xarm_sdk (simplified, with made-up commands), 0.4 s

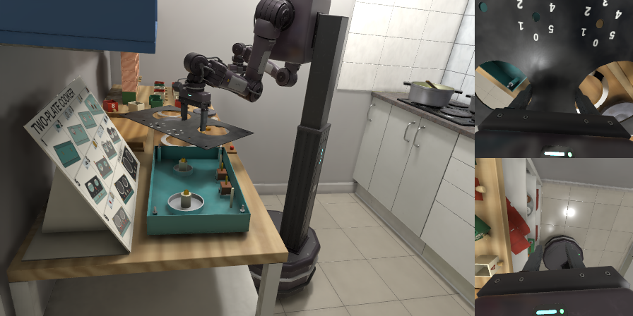R 466 -279 99, 0 0 -100, -62 -78 0, 46. L 175 551 121, 0 0 -100, 99 -15 0, 81. Base. Camera -479 1482 496, 41 -82 -40, -87 -48 10
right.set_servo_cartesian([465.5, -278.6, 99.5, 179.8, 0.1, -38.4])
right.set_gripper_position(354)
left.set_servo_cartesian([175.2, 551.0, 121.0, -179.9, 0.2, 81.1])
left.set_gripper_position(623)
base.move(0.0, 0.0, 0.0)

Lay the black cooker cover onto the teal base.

right.set_servo_cartesian([465.7, -278.9, 99.5, 179.9, 0.2, -38.4])
left.set_servo_cartesian([116.6, 557.6, 122.5, -179.9, 0.0, 87.5])
left.set_gripper_position(533)
base.move(-0.1, 0.1, 0.0)
